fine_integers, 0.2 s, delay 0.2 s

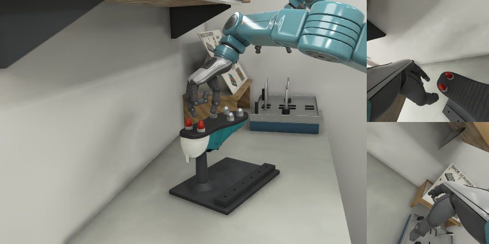R 533 -196 353, 0 0 -100, 100 0 0, 96, tips 15 -12 123, 21 106 124, 4 106 125. L 567 354 250, 0 0 -100, -57 -82 0, 24, tips 15 -20 124, 15 -75 125, 6 -44 74. Base. Camera 197 1125 470, 47 -84 -28, -88 -48 -5
53291,-19607,35306,-22207,-22197,6,9600,1503,-1201,12308,2122,10562,12426,404,10631,12533,56725,35422,24985,-29951,9388,40,2424,1525,-1986,12416,1501,-7458,12501,625,-4363,7398,0,0,0

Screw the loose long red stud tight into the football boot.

53237,-19558,35330,-22212,-22202,2,9600,1500,-1198,12309,2123,10560,12426,403,10630,12534,48589,38705,25771,-28104,14052,95,3934,1517,-712,12413,1495,-8597,12499,666,-4327,7327,-2,-1,-1
